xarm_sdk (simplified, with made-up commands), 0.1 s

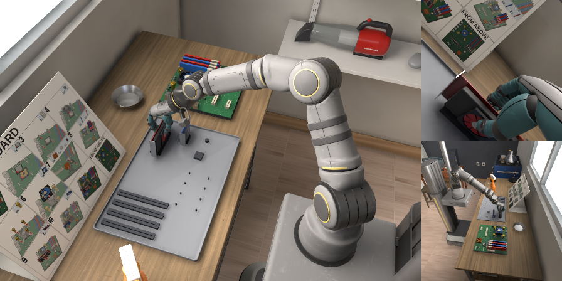R 563 -184 66, 0 0 -100, 100 1 0, 15, tips 13 26 104, 20 53 105, 5 53 105. Base. Camera 208 522 926, 18 -63 -76, -95 -31 3
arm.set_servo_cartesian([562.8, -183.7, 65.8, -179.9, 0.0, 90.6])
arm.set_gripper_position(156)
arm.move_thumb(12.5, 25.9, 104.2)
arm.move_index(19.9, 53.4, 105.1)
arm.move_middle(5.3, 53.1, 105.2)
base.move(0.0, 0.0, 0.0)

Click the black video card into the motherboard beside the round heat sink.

arm.set_servo_cartesian([562.6, -183.7, 66.5, -179.9, 0.0, 90.6])
arm.set_gripper_position(0)
arm.move_thumb(14.3, 41.5, 100.2)
arm.move_index(19.3, 48.0, 104.3)
arm.move_middle(5.4, 45.2, 102.8)
base.move(0.0, -0.1, 0.0)
